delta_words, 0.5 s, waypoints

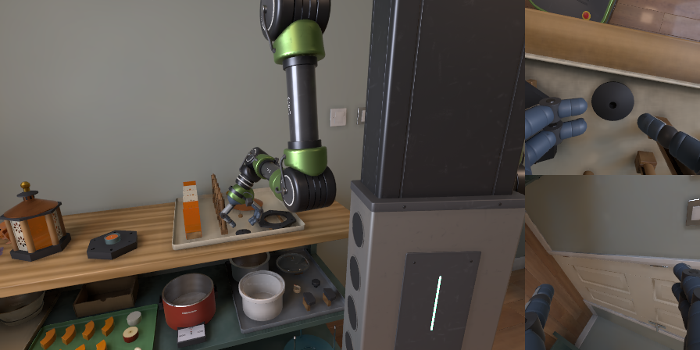R 552 241 1068, 9 54 84, 6 -84 53, 126, tips 0 -75 146, 12 74 147, -12 74 147. L -84 453 910, 0 100 0, -94 0 -33, 48, tips 0 33 130, 12 -32 131, -12 -32 131. Base. Camera 487, -1 29 96, 100 3 0

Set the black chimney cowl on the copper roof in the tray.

R right 0i500500500m500500500 L right 1 down 31 close 1t500500500i500500500m500500500
